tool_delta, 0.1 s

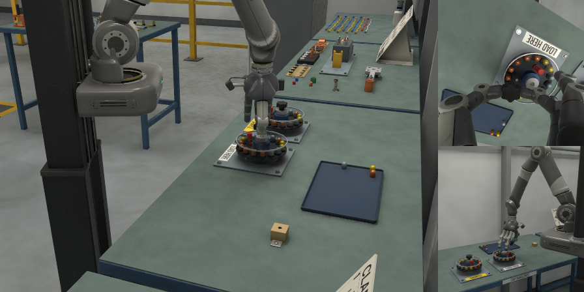R 119 535 1332, 0 100 3, -1 -3 100, 28, tips 0 -27 157, 30 95 176, 0 24 159, -30 95 176. Base. Camera 666, 0 41 91, 100 0 0

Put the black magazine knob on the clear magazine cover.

R491543501499500489485t500511495i500500500m500481492r500500500 B500500500
